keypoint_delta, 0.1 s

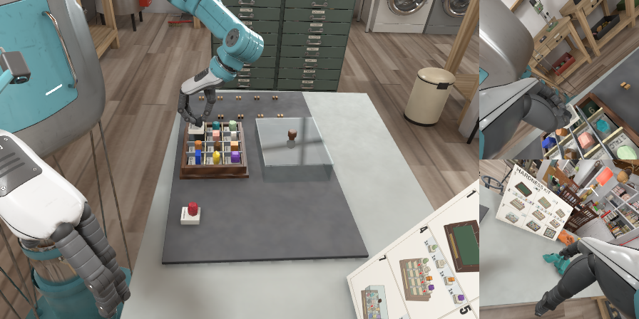R -151 290 207, 0 100 0, 86 0 -52, 96, tips 15 -12 123, 21 106 124, 4 106 125. L -92 479 786, -1 100 2, 100 1 4, 12, tips 15 -34 124, 21 -61 125, 4 -60 125. Base. Camera 584, 2 62 79, 100 -2 0

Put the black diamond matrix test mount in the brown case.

R500500500 L500501501488500498511500499t501491497i499505499m501504498 B500500500
